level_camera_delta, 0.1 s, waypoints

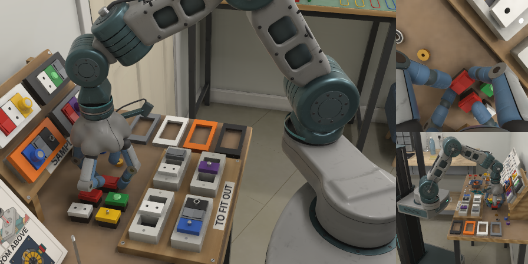R -179 570 636, 0 100 0, -24 0 -97, 48, tips 0 -33 129, 28 0 159, 0 34 127, -27 0 159. Base. Camera 1453, 0 58 81, 100 0 0

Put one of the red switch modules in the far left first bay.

R504484499501499500499t500500500i494500498m500499500r506500498 B500500500
